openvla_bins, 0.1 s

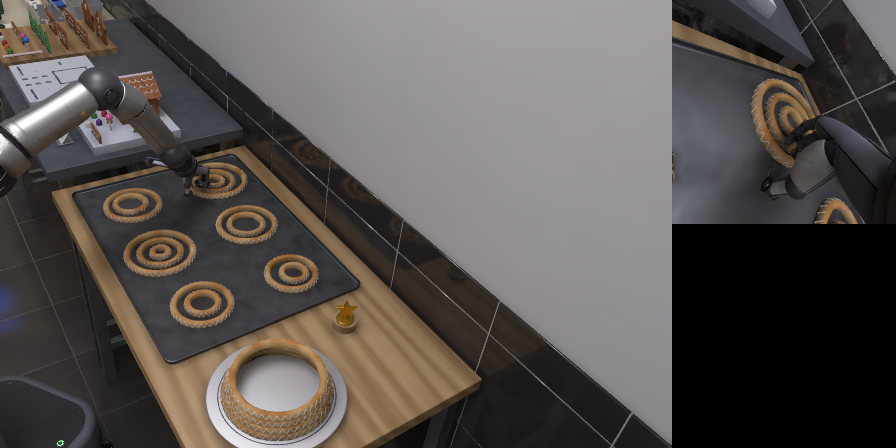R -395 -91 1737, -9 80 59, 44 -50 74, 19, tips 14 17 90, 14 62 91, 5 36 62, -8 34 55. Base. Camera 1022, 9 -80 -60

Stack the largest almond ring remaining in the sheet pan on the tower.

128 129 127 128 128 128 61 128 128 128 128 128 128 128 128 128 128 128 128 128 128 128
